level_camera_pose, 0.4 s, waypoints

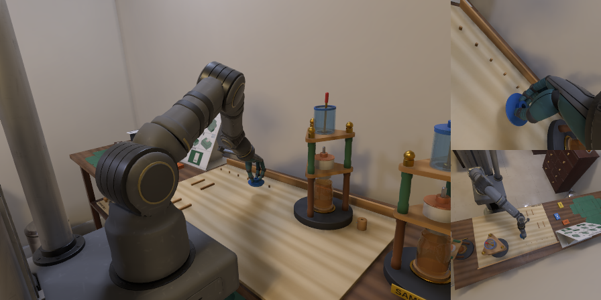R 78 410 943, 0 100 0, 76 0 66, 13, tips 13 26 104, 18 51 105, 4 53 105. Base. Camera 492, -2 30 95, 100 8 0
R519602486500600500576500566013t500500500i500500500m500500500 B500500500

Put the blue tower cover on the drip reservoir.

R535565477500600500580500559000t501511497i500493498m500495498
